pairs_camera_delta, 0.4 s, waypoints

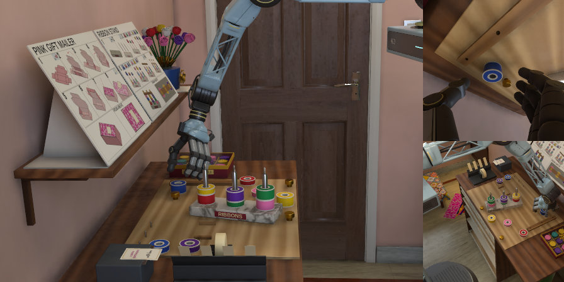R -99 97 2021, -27 96 -8, 66 13 -74, 100, tips 0 -63 176, 30 60 178, 0 60 178, -30 60 178. Camera 680, -4 -97 -25

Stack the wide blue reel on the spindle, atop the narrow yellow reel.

position x=-3 y=+12 z=+0 grip=-7 thumb thumb_x=+0 thumb_y=+6 thumb_z=+0 index index_x=+0 index_y=-5 index_z=+0 middle middle_x=+0 middle_y=-4 middle_z=+0 ring ring_x=+0 ring_y=-5 ring_z=+0
